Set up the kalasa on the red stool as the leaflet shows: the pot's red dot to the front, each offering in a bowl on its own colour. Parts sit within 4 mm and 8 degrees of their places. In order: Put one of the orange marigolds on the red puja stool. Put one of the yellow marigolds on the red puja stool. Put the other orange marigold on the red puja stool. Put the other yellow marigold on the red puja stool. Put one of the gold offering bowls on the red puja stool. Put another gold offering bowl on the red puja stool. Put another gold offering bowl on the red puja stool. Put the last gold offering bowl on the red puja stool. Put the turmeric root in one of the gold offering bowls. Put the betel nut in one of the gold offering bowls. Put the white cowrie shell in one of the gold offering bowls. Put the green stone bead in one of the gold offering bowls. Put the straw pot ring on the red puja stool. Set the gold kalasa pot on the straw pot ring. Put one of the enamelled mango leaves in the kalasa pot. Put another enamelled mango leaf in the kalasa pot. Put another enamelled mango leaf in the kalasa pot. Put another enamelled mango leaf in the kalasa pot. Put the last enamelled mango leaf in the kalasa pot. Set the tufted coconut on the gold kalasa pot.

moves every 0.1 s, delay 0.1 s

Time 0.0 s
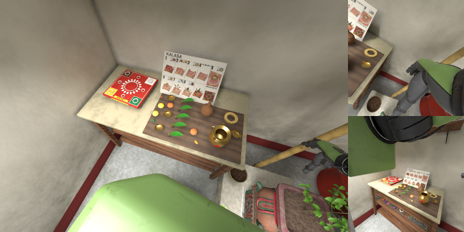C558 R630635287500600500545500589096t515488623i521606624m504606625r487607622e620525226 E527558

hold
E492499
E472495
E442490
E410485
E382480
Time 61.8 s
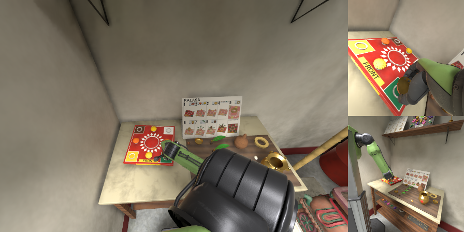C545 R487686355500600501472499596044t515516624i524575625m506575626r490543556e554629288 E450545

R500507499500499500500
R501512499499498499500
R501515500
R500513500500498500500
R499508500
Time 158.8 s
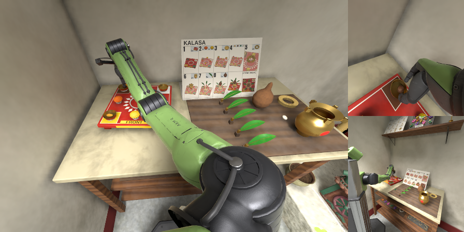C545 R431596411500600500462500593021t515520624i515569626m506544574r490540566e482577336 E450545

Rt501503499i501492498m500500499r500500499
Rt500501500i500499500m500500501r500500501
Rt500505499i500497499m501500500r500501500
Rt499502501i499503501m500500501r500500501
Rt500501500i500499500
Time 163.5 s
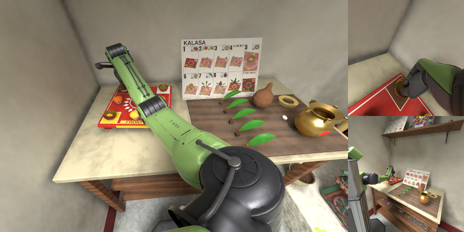C545 R429600410500600500461500592000t515536624i516558625m507544568r490541560e481580335 E450545

Rt500499500i500501500
Rt500498500i500503500
Rt500496500i500504500
Rt500496500i500504500
R499500500i499503500
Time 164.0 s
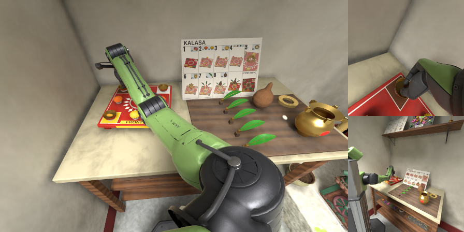C545 R429600410500600500461500592004t515533624i516561625m507544568r490541560e481580335 E450545

Rt500497500i499503500m500500502r500499503
Rt500497500r500499504
R500497499i500502501r500499504
R500495499m499500502r500500503
R501493500
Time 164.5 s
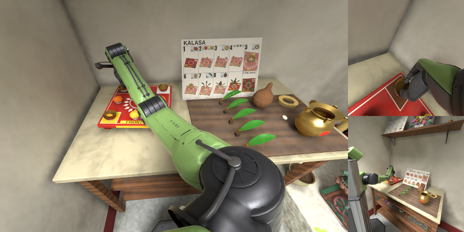C545 R429599410500600500461500592011t515529624i515565625m507544570r490540564e481580335 E450545

R501492500m500500502
R501493499m500500502
R501496499m500500502
Rm500500502
hold
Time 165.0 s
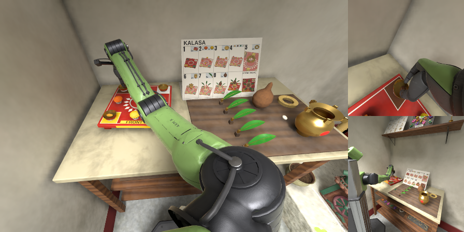C545 R430596410500600500461500592011t515529624i516565626m506543574r490540566e481578335 E450545

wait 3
R503500502t500503501i500494500
R507500504500502500500
R509500505500503500500t500504501i500494500
R509501505500502500500t500505500i501496500
R507501503500502500500t500504499i501496499
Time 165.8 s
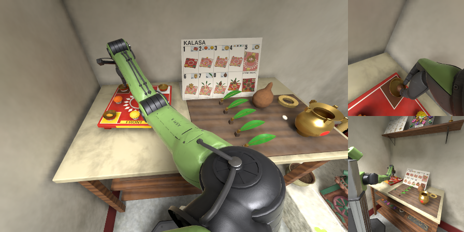C545 R433596411500600500464500593005t515532625i516559626m506543574r490540566e482578336 E450545

R504501502t500506498i501494498m500500498r500500498
Rt500502500i499500500m499500500r500500501
Ri499502501m500500501r500500501
Rm500500501
Ri500501500
hold
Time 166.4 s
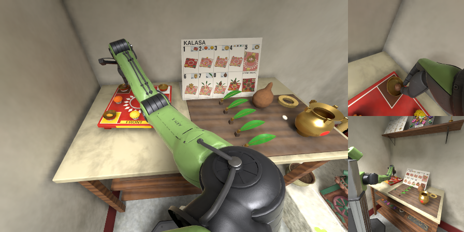C545 R434596412500600500465500594000t515536625i516557625m506543574r490540566e483578336 E450545

hold
R501502499
R501504499
R501505500500501500500
R500504500
R500503500
R499502500
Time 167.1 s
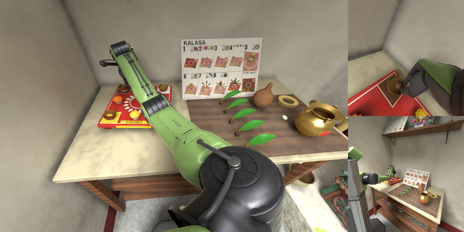C545 R435598412500600500466500594000t515536625i516557625m506543574r490540566e484580336 E450545

hold
R498501499500499500500
R497501499
R497501498
R497501498500499500500
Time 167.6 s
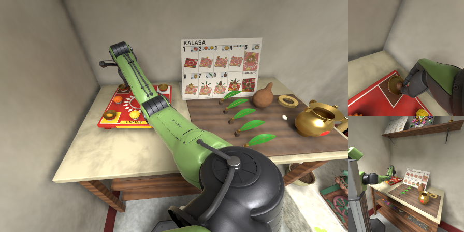C545 R434599412500600500466500594000t515536625i516557625m506543574r490540566e484580336 E450545

R497501499
R497500499500499500500
R497499499t500500499
R498500499
Rt499500500
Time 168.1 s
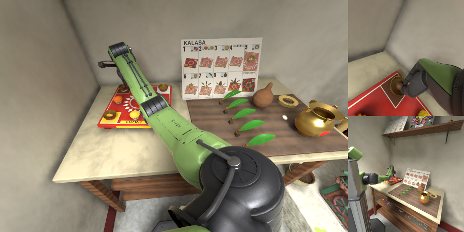C545 R433599411500600500464500593000t515536624i516557625m506543574r490540566e483580335 E450545

R500499500t500500501
R501497500t500499500i500499500
R502495501t501500500i499500500
R502494501t500500499i500501500
R502492501t500500501i500501500
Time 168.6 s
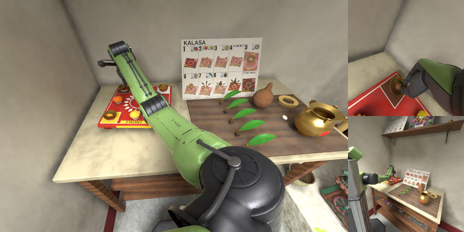C545 R433598411500600500464500593000t515536624i516557625m506543574r490540566e483579336 E450545

R502491501t499500500
R502494500
R501498500
hold
hold
Rt501500500
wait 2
R500495500
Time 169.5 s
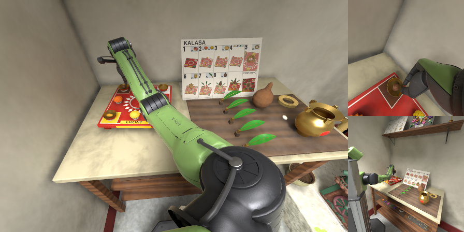C545 R434595412500600500464500593000t515536624i516557625m506543574r490540566e483578336 E450545

R500489500
R500487500
R500488499
R500493499500500500500
R500497500
